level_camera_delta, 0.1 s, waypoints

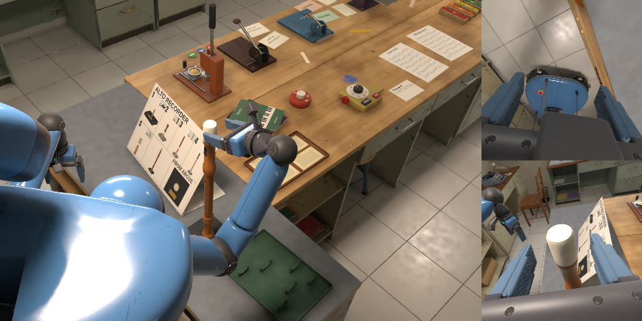R -5 888 989, -68 34 65, 69 0 72, 71. L -488 1190 1071, 0 100 0, 99 0 10, 94. Base. Camera 1409, 4 71 70, 100 -6 0

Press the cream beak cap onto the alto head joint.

R537482465500500500500 L501500500 B500500500
